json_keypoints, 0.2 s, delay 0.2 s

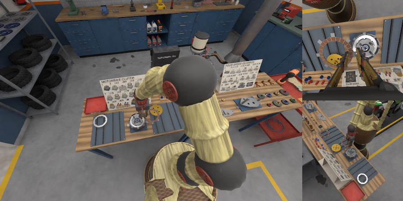R 434 157 147, 0 -1 -100, 8 100 -1, 25. Base. Camera 46 179 926, 55 -11 -83, -20 -98 0
{"arm": {"points": [433.8, 158.6, 266.9, 432.5, 134.6, 147.1, 436.2, 179.9, 146.6]}, "base": [0.0, 0.0, 0.000]}

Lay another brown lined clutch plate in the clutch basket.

{"arm": {"points": [441.9, 258.0, 260.5, 441.6, 238.2, 140.5, 442.0, 277.7, 140.5]}}
